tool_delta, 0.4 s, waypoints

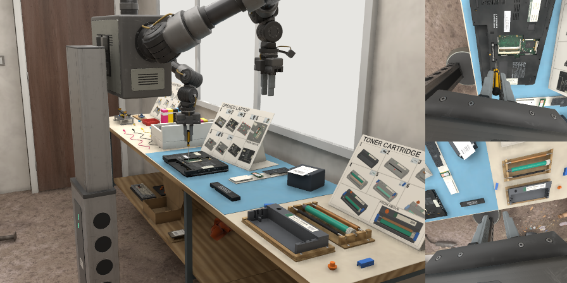R 195 216 1611, 0 100 0, 48 0 -88, 30. L -114 501 2092, 0 100 0, 98 0 20, 14. Base. Camera 1457, 0 24 97, 100 0 0

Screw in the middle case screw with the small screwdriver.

R500500500 L502502501500500391486 B500500500
